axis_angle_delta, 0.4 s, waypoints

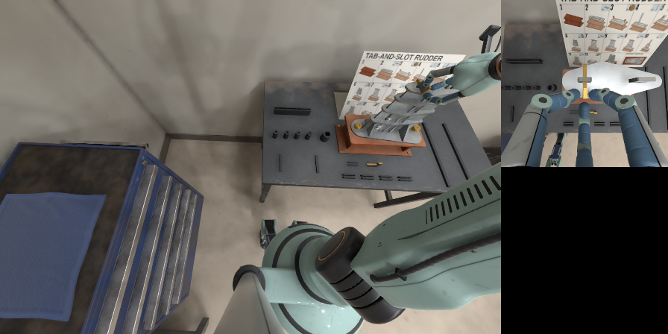R 469 -318 1112, 49 0 -87, -44 -86 -25, 16, tips 0 -16 147, 14 9 147, -13 7 147. Base. Camera 29 213 1500, 37 2 -93, 5 -100 0

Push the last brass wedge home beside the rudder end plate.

position: -0.6 0.0 1.6; rotation: -0.02 -0.22 0.98 0.2; gripper: 1.7; thumb: 0.0 0.0 0.0; index: 0.1 0.0 0.0; middle: -0.1 0.1 0.0
base: 0.0 -0.1 0.0
